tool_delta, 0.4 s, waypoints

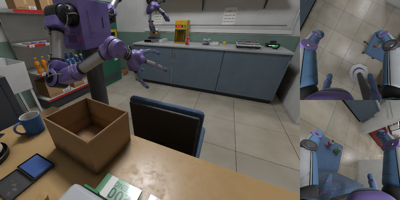R 14 259 856, 71 56 44, 63 -22 -74, 195, tips 0 -110 179, 110 0 179, 0 109 179, -109 0 179. L 84 21 1469, 43 90 1, 65 -30 -70, 195, tips 0 110 179, 110 0 179, 0 -110 179, -110 0 179. Camera 1283, 0 48 88, 100 1 0

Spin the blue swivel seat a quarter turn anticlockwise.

R499484506512494493500t500500500i500500500m500500500r500500500 L500500500500500500500
